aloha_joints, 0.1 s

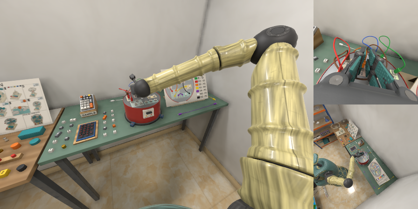R joints 134 37 52 123 40 58 -76, 796 -86 188, 91 8 -41, 9 -100 0, 11. Torso joints 389. Base. Head -18 34. Camera 134 -28 497, 79 -26 -56, -31 -95 0
[2.336, 0.642, 0.908, 2.152, 0.706, 1.016, -1.328, 0.10, 0.389, 0.000, 0.000, 0.000, -0.313, 0.593]

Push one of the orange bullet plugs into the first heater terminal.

[2.330, 0.642, 0.905, 2.160, 0.695, 1.022, -1.318, 0.01, 0.389, 0.000, 0.000, 0.000, -0.313, 0.593]
